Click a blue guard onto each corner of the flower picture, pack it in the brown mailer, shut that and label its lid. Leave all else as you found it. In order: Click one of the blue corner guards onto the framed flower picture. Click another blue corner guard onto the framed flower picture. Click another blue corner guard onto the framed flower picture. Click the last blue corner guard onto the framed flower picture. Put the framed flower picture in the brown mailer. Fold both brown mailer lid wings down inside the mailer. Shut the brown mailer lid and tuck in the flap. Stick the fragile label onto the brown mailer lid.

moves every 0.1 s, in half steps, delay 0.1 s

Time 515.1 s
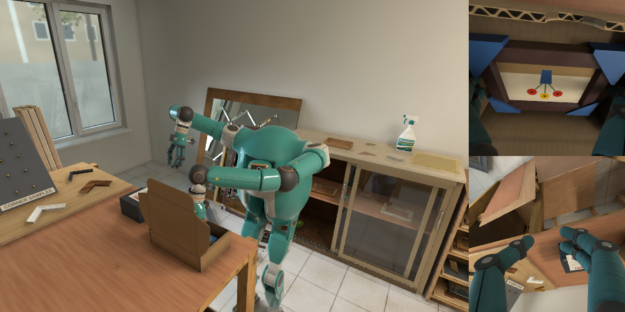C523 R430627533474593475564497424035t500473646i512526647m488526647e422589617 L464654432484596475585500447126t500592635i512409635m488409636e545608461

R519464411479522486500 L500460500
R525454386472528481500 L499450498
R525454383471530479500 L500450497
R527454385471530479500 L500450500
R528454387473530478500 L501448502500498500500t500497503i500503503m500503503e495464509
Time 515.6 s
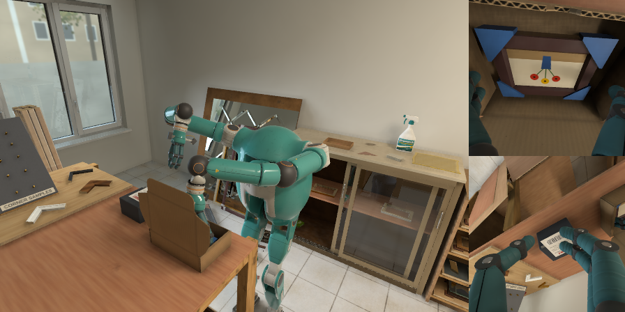C523 R435618511480591463546475415034t500474646i512526647m488525646e419590598 L463645432484596475585500447126t500592635i512409635m488409636e544603462

R527454385471530477500e512490415 L512452506502492503500t500488508i500511508m500512508
R527452385473528475500 L525456509507486509500t500487508i500512508m500513508
R527452385475526474500 L539464518515476516500t500486508i500513508m500514508
R527454385473526473500 L550472522520464522500t500489505i500513506m500512506
R525454386473526473500 L548480519524460524500i500512504m500510504
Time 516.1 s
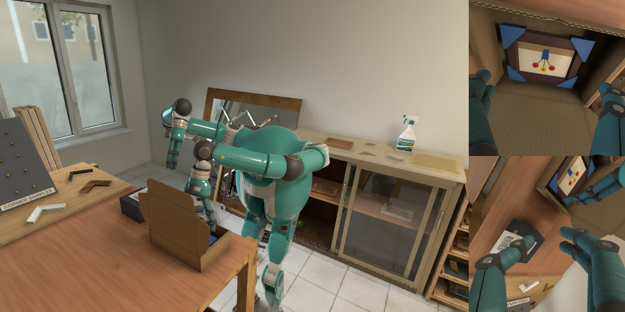C523 R443605480488584447514448415034t500474646i512526647m488525646e422588573 L468632435480596479589509456126t500580642i512419643m488421643e550597459

R525452386475526471500 L538482513527460525500t500494501i500511502m500509502
R527452385475524469500 L526486507529460523500t500496500i500513500m500513500
R527454385475524469500 L518490504530460522500t500496500i500512500m500511500
R524454385475524469500e557486427 L511494501532460521500t500492500i500512500m500511500
R523454390478522469500 L507496499532460521500t500489500i500512500m500511500
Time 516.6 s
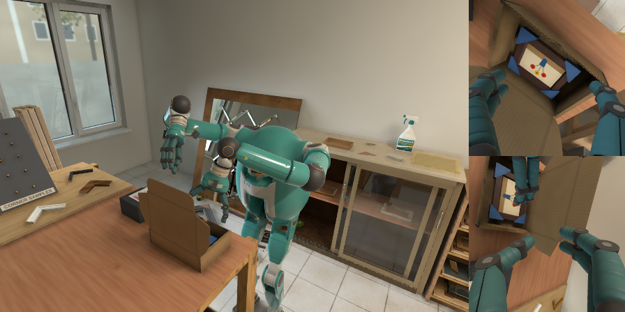C523 R450593448496573432478433429034t500474646i512526647m488525646e433587551 L477628438465593492593535497114t500570645i512439647m488438647e566602451

R516470429484514480500 L506500501532462518500t500490500i500512500m500511500
R506490472 L504506502534462517500t500491500i500512500m500511500
L503508508536464517500t500492500i500512500m500511500e533526490
L506510511538464516500t500492500i500512500m500511500
L511514514538464513500t500491500i500512500m500512500
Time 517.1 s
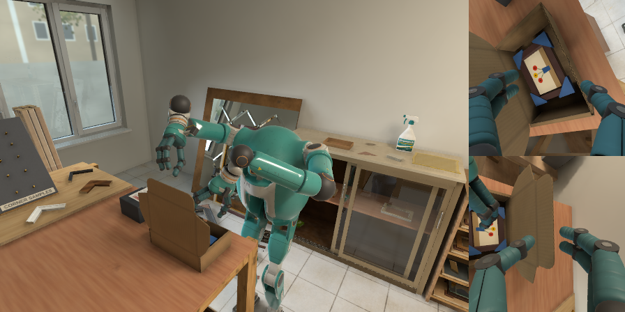C523 R454587433499566425460431440034t500474646i512526647m488525646e443585541 L478628439449586505579545541085t500556646i512455647m488453647e575609448

L518520519540466512500t500491500i500512500m500512500
L525522529540466512500t500490500i500512500m500512500
L530524538540468512500t500490500i500512500m500512500
L522516528526480507500t500490500i500505500m500512500
Lt500488500i500505500m500506500
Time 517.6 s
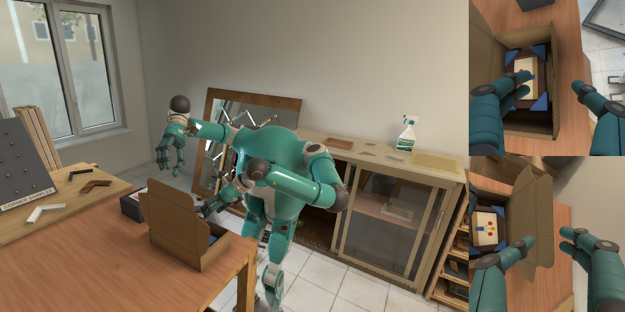C523 R454587433499566425460431440034t500474646i512526647m488525646e443585541 L483633446436575516555531577054t500542646i512472647m488470647e588620446

L500500503503500500500t500488500i500503500m500505500
Lt500488500
Lt500498499i500503499m500504499
Lt500492497i500508498m500508498
R500500500 L500500497t500498500i500501500m500501500
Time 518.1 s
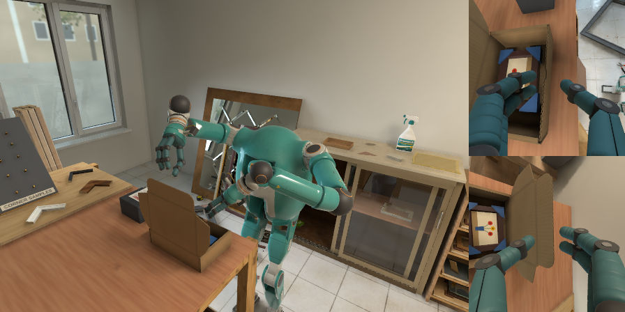C523 R453587433499566425460431440034t500474646i512526647m488525646e443585541 L484634448435574518553527581032t500527646i512478647m488478647e590621446

R494512487500502500500 L498514491500502500500t500490498i500505499m500505499
R489526473500504500500 L499532486500504500500t500501501i500496501m500496501
R487536467500504500500 L499542483t500499501i500497501
R487534470500504500500 L498538484500502500500t500502501
R488534479 L498536491
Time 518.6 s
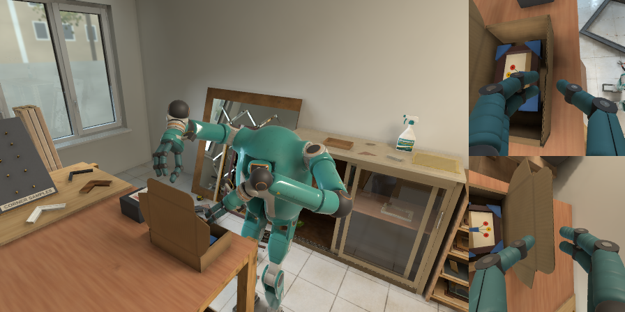C523 R451592427497566425459431441034t500474646i512526647m488525646e445588538 L484640444435574519554527580027t500523645i512479646m488480646e590625446

R492532486 L498534497t500497500i500503500m500503500
R494530492495500504500 L499524498t500495500i500505500m500505500
R496526495489500509500 Li500505500m500505500
R499516498480500513500 Lt500496500i500505500m500505500
R501510502474500518500 Lt500496500i500505500m500505500
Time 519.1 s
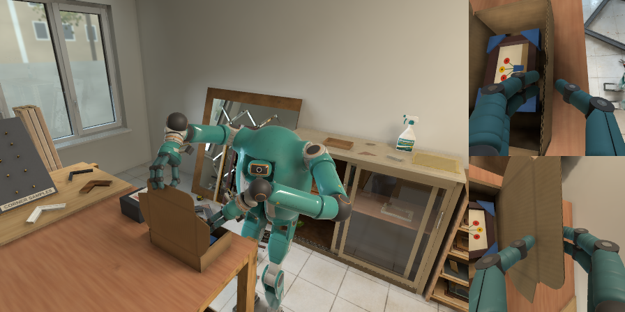C523 R450599424495563423460427444034t500474646i512526647m488525646e443592538 L484646444435574519555527579020t500519645i512482647m488482647e590628447

R504506505469500522500e462524535 Lt500496500i500505500m500505500
R505506506469498522500i500499500 Lt500496500i500505500m500505500
R505506506469498522500 Lt500496500i500505500m500505500
R505508506469500522500 Lt500496500i500505500m500505500
R508506507469500522500 Lt500496500i500505500m500505500
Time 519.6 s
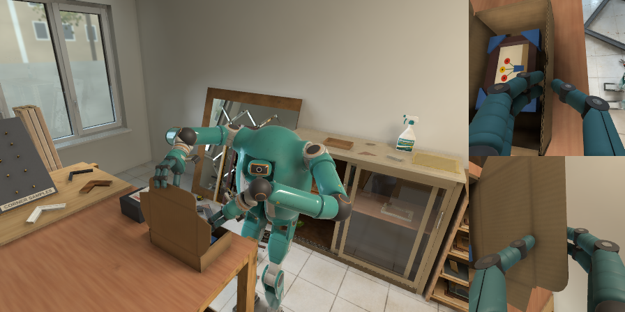C523 R450601425484535408478407469034t500474646i512526647m488525646e432602547 L484646444435574519555527579007t500513645i512489647m488490647e590628447

R508506507469498522500i500498499 Lt500496500i500501500m500505500
R507508505467498523500t500499500 Lt500496500m500504499
R505508506467500523500e492562509 Lt500495500m500503500
R505508506467500523500i500496498e495566507 Lt500496498i500507497m500504498
R504508505467500523500i500495498e501572504 Lt500491495i500512495m500508496
